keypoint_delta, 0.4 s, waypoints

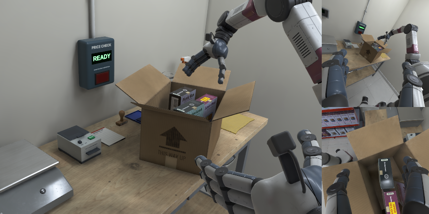R 185 326 1080, -39 79 -48, -78 -1 62, 126, tips 0 -73 145, 23 73 147, 0 73 147, -23 74 146. L 149 222 352, -11 11 99, 91 -39 15, 126, tips 0 76 145, 23 -74 147, 0 -74 147, -23 -74 147. Camera 708, 3 40 92, 100 -7 0

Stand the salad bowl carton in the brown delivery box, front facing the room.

R517471472502499499501502498t500498500i500501500m500501500r500500500 L500500500
